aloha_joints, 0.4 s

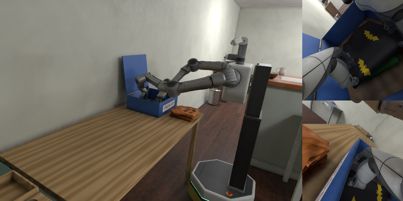R joints 91 20 -117 73 -1 20 90, 608 170 834, 0 14 -99, 0 99 14, 39, tips 14 23 134, 24 79 135, 6 78 135, -12 79 131. L joints 64 27 -39 54 78 -79 -67, 793 177 844, 14 16 -98, 1 99 16, 40, tips 14 -22 134, 25 -79 135, 6 -79 135, -11 -78 131. Torso joints 692. Base. Camera -85 1692 1426, 44 -85 -31, -87 -48 7
[1.109, 0.478, -0.677, 0.939, 1.357, -1.381, -1.168, 0.39, 0.014, -0.022, 0.134, 0.025, -0.079, 0.135, 0.006, -0.079, 0.135, -0.011, -0.078, 0.131, 1.582, 0.346, -2.045, 1.266, -0.024, 0.342, 1.579, 0.38, 0.014, 0.023, 0.134, 0.024, 0.079, 0.135, 0.006, 0.078, 0.135, -0.012, 0.079, 0.131, 0.692, 0.000, 0.000, 0.000]

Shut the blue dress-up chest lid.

[1.123, 0.476, -0.718, 0.956, 1.306, -1.400, -1.128, 0.36, 0.014, -0.023, 0.134, 0.025, -0.078, 0.135, 0.006, -0.079, 0.135, -0.011, -0.079, 0.131, 1.522, 0.365, -1.975, 1.268, -0.026, 0.337, 1.522, 0.37, 0.014, 0.024, 0.134, 0.024, 0.079, 0.135, 0.006, 0.079, 0.135, -0.012, 0.078, 0.131, 0.692, 0.000, 0.000, 0.000]
